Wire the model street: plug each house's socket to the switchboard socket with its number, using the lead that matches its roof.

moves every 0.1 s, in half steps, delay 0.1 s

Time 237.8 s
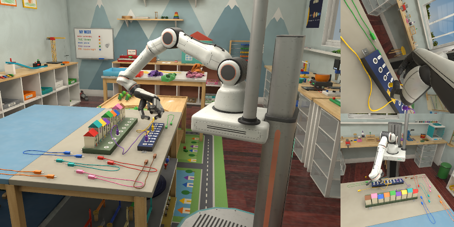C516 R477620650514590460599488509008t524546654i525589657m509561602r486558589l469556581e505503623

R487484600552494503500r500500503l501500502
R487496604551498506500m500501502r500500503l501500502
R487504604548498509500l501499501
R490514605546500510500r500499502
R489524603546500510500
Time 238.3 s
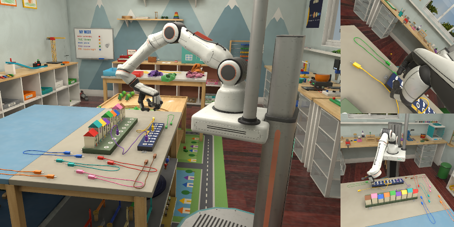C516 R474618679509599504599490507008t524546654i525589657m509561605r486558593l470556584e507501623

R488538602546500510500
R489550594544498511500
R492560571538496512500
R495562548529494511500
R498552525520494506500
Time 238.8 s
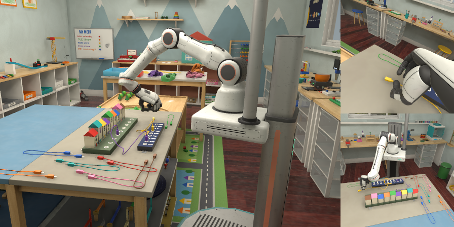C516 R471628703500592540600498506008t524546654i525589657m509561605r486557594l470555584e504510626

R500540511512494503500
R499526503
hold
R499504503500500500500
hold
